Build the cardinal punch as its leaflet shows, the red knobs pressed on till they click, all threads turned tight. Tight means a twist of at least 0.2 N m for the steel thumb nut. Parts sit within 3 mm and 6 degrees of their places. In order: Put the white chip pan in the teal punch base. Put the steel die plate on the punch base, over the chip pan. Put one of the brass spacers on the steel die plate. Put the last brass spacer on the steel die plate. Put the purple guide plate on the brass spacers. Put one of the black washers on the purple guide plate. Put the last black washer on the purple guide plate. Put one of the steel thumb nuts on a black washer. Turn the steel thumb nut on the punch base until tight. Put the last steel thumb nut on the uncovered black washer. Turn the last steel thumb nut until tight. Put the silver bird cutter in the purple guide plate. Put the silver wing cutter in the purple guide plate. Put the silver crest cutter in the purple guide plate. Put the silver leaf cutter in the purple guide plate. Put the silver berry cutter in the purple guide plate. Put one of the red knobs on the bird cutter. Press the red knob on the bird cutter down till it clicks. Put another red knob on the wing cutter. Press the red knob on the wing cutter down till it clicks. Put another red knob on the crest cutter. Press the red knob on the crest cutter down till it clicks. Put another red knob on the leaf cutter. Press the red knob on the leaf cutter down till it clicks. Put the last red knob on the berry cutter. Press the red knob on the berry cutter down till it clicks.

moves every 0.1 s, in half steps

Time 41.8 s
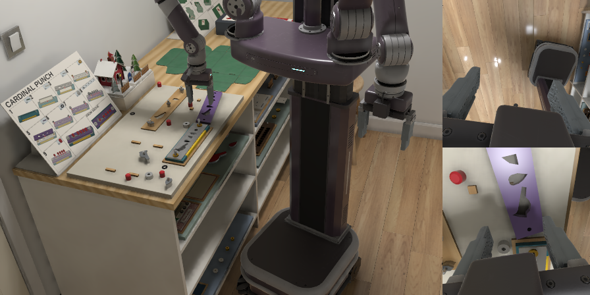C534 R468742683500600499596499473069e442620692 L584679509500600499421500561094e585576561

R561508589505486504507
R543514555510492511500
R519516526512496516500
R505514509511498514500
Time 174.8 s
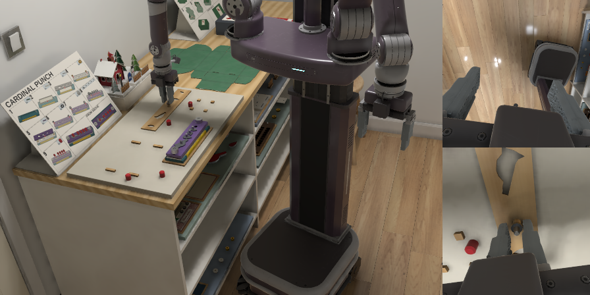C534 R432752703501600500407501537020e446626697 L584679509500600499421500561094e585577561

hold
hold
R503498499500500500480
hold
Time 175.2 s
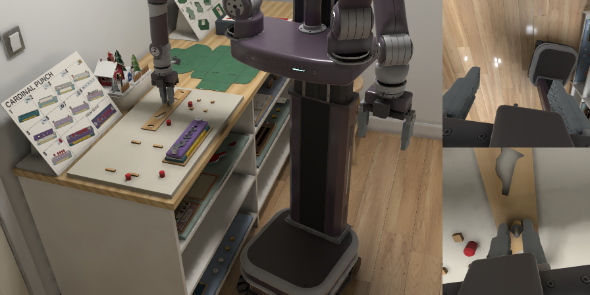C534 R432753703500600500407501537008e446627697 L584679509500600499421500561094e585577561

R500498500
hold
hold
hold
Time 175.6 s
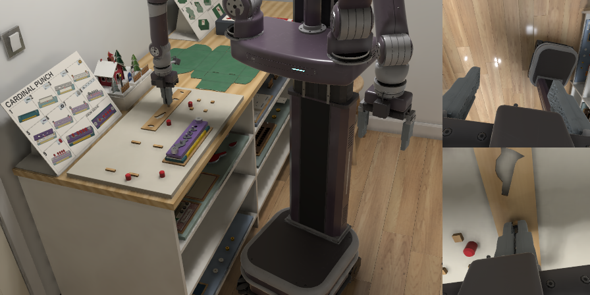C534 R432753703501600500407501537006e446627697 L584679509500600499421500561094e585577561

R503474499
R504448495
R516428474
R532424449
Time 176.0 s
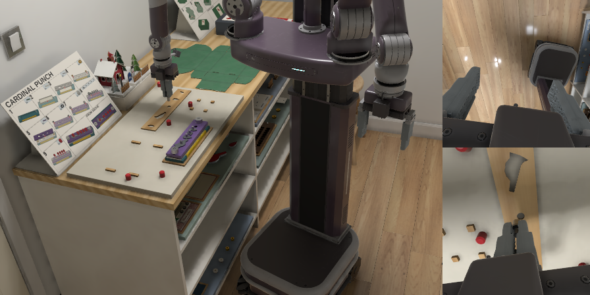C534 R434741700500600500407500537008e447618694 L584679509500600499421500561094e585577561

R547446420
R558478401498502499500e508472433 Le500500500
R562496392e504490423
R563500390e496496415
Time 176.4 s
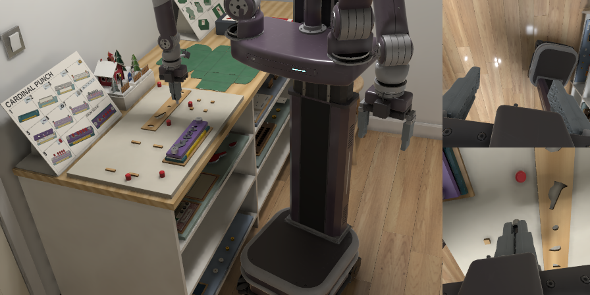C534 R445737679500600500407500538006e449609681 L584679509500600499421500561094e585577561

R565500389498502499500
R564500391
R562504396
R556508409498502499500
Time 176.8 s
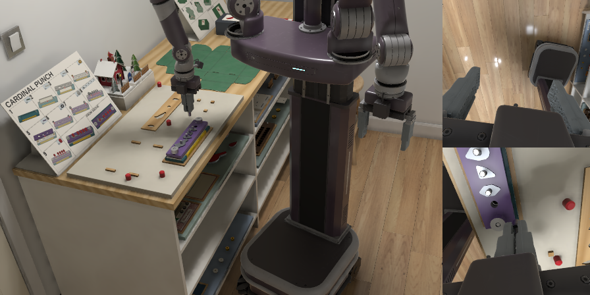C534 R458737657500600501408499539006e449610659 L584679509500600499421500561094e585576561

R538520440
R519530473
R508524493
hold
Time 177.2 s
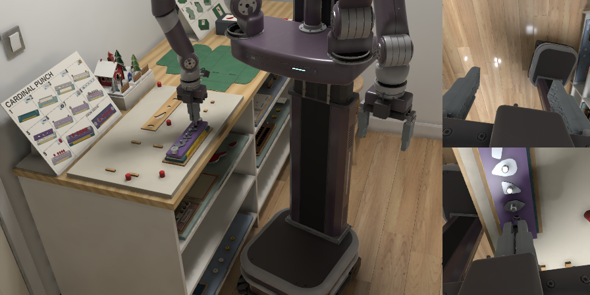C534 R462742651500600500408500540006e449615648 L584679509500600499421500561094e585576561

hold
hold
R500506500
R498514499
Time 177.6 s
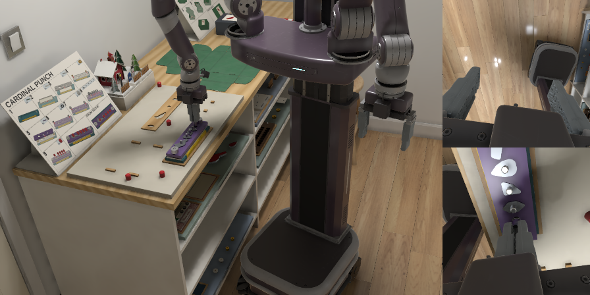C534 R462743651500600500408500540006e449616648 L584679509500600499421500561094e585576561

R500516500
R502516501
R501518503
R501522503
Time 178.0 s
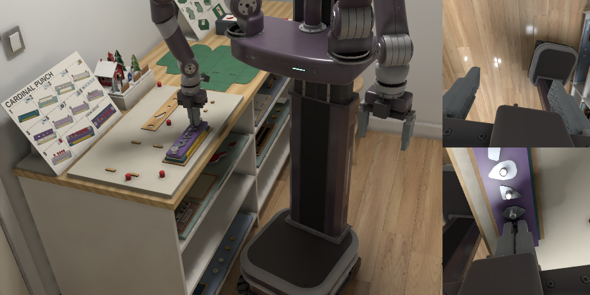C534 R461747651500600500408500540006e448620648 L584679509500600499421500561094e585576561

R502514501
hold
hold
R502500501498500499512
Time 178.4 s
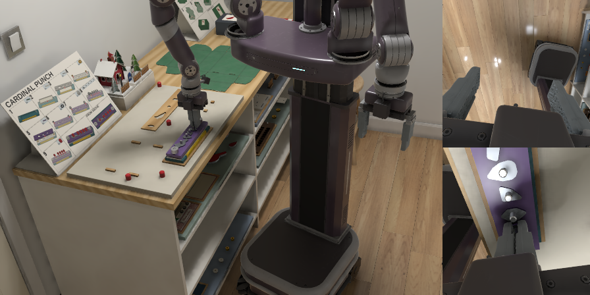C534 R462748651500600500408500540009e447622647 L584679509500600499421500561094e585576561

hold
hold
hold
R499494502
R498476504
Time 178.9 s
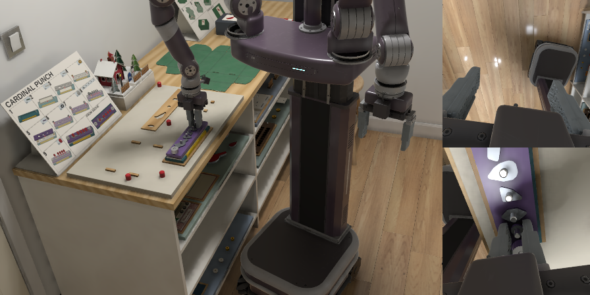C534 R462748651501600500408501540018e447622648 L584679509500600499421500561094e585576561

R492460507499500502506
R467464529
R438478551500500500512
R416494565501502498500
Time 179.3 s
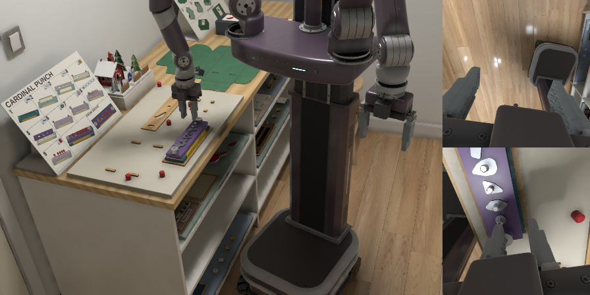C534 R455741656500600499408500540032e447614656 L585679509500600499421500561094e585576561

R409502571501502498506
R418512566502502501500
R430522554e473524545 Le500502500
R457530533e474536528
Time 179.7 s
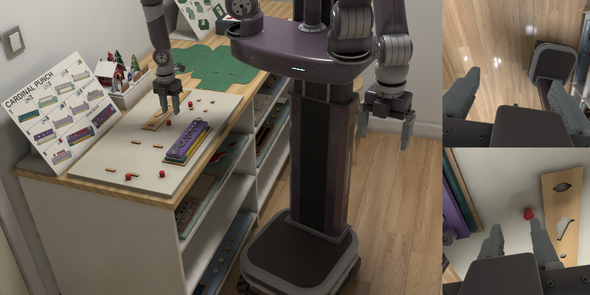C534 R437744669500600500409501541038e443617669 L584679509500600499421500561094e585576561

R481532513e482534512
R494520504
hold
hold
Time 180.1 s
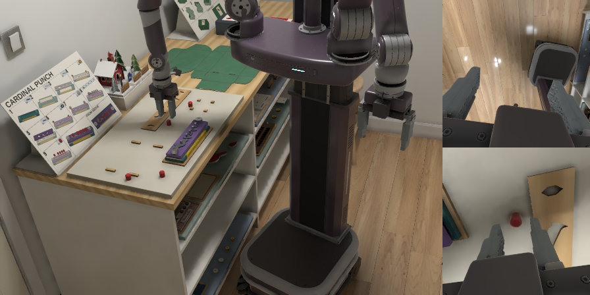C534 R434749671500600500409500541038e440621671 L584679509500600499421500561094e585577561

hold
R503516499500500500492
R503534499
R502538501
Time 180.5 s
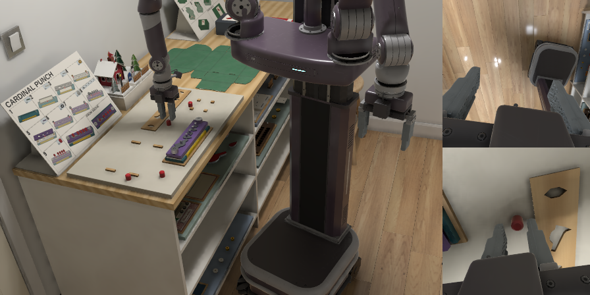C534 R435752671500600500409500541030e439625671 L584679509500600499421500561094e585577561

R499528502
R502514501
hold
R502498501
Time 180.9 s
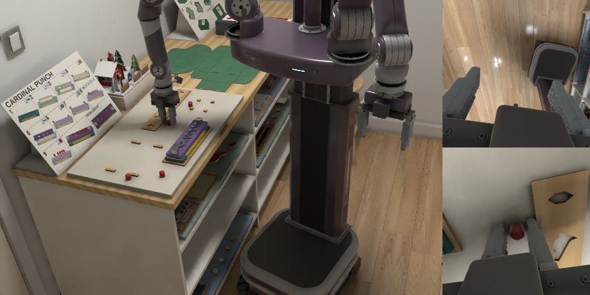C534 R435756671500600500409500541030e439629671 L584679509500600499421500561094e585577561

R502498501500500500470
hold
hold
hold
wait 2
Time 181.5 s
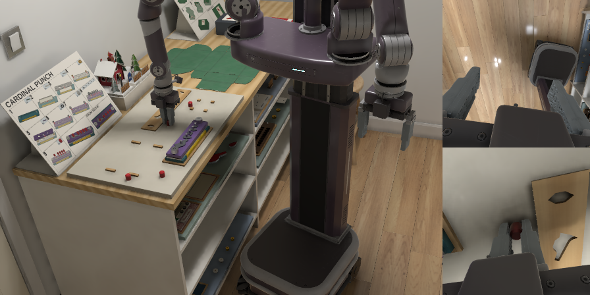C534 R435756671500600500409500541017e439629671 L584679509500600499421500561094e585577561

R502472501
R502444496
R509424475
R518420449
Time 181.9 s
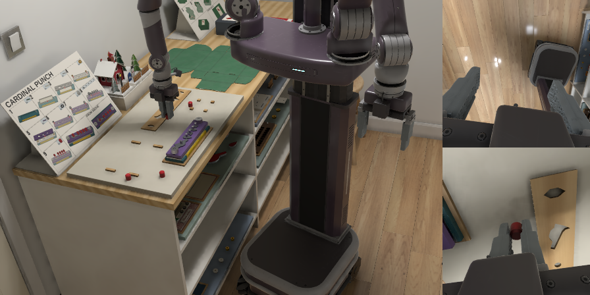C534 R435747669500600500409500541017e441619669 L584679509500600499421500561094e585577561

R531442415
R538474390e516474400 Le502500501
R539492379498498499500
R540498377
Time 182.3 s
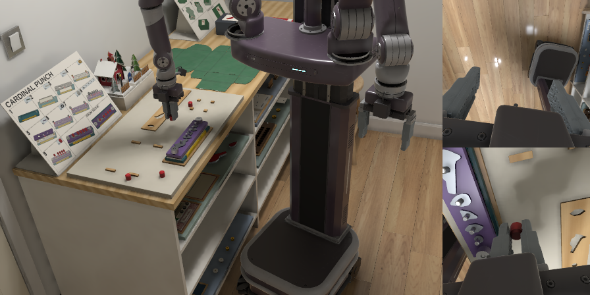C534 R442739648500600501409500541017e445611648 L584679509500600499421500561094e585577561

R541500385
R540500397
R529508425498498499500
R517516457
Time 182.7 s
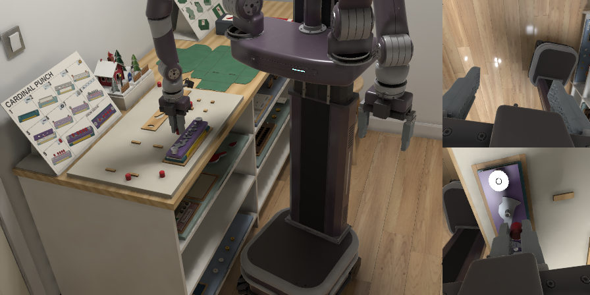C534 R449739627500600501408500540017e453612629 L584679508500600499421500561094e585577562

R506514481
hold
hold
hold
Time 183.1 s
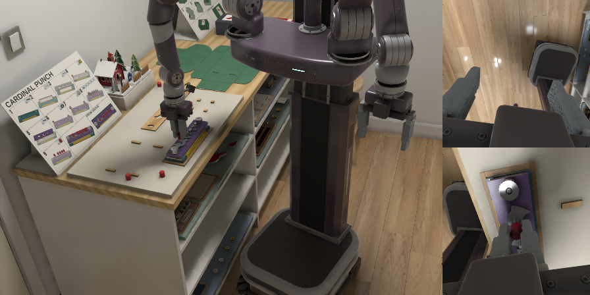C534 R450741624500600500408500539017e453614626 L584679509500600499421500561094e585577561

R502504501
R502512501
R501514503
R499512502
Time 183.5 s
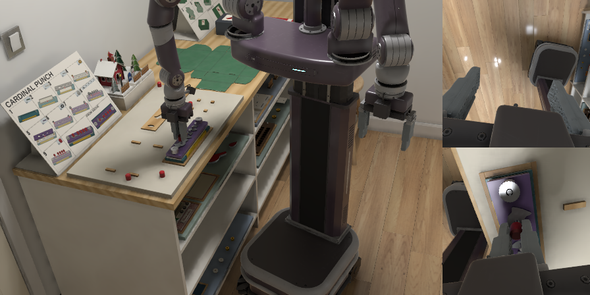C534 R450743624500600500408500539017e453616626 L584679509500600499421500561094e585577561

hold
hold
hold
R502508501
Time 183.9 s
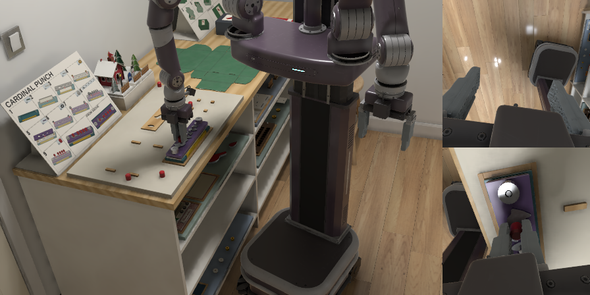C534 R450744624500600500408500539017e452617626 L584679509500600499421500561094e585577561

R502514501500500500510
R501510503
hold
hold
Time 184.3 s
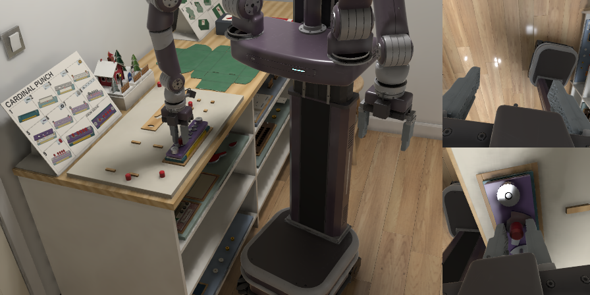C534 R450746624500600500408500539027e452619626 L584679509500600499421500561094e585577561

R501496503
R502482501
R500470500
R499478502
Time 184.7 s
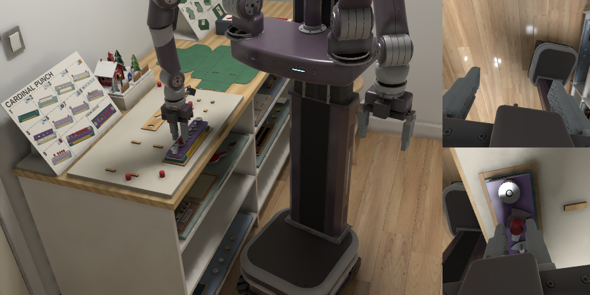C534 R450743624500600500408500539027e453616626 L584679509500600499421500561094e585577561

hold
hold
R500498500500500500473
hold
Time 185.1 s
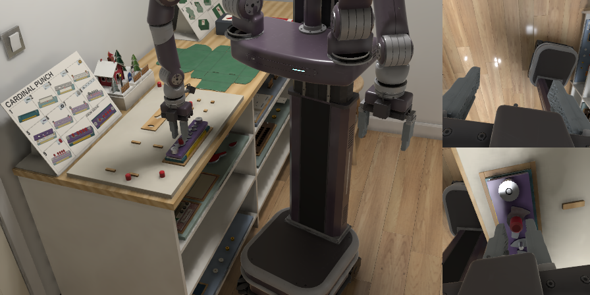C534 R450742624500600500408500539027e453615626 L584679509500600499421500561094e585577561

hold
hold
R501500503
R501506503
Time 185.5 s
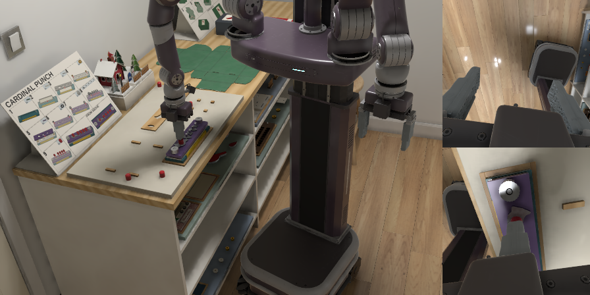C534 R450743624500600500408500539000e453615626 L584679509500600499421500561094e585577561

R501510503
R499510502
R500512500
R500516500
